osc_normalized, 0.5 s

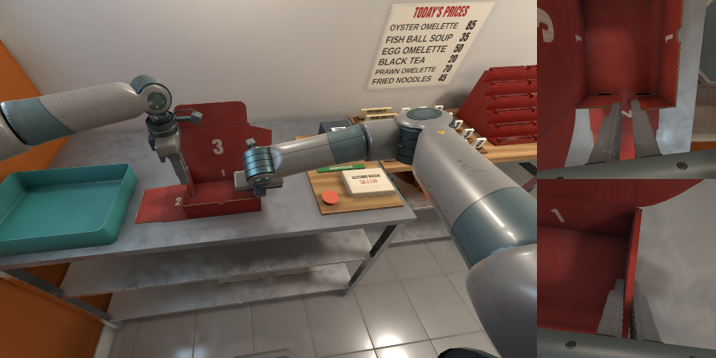R 633 -38 853, 47 0 -88, 1 -100 0, 9. L 644 180 935, -2 -2 -100, -99 -15 2, 15. Base. Head -7 46. Camera 137 -9 1429, 69 -9 -72, -13 -99 0

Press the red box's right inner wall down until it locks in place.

[0.000, 0.000, 0.000, 0.000, 0.000, 0.000, 0.88, -0.049, -0.340, 0.041, -0.096, 0.087, 0.559, 1.00, 0.000, 0.000, 0.000, 0.000, 0.000]
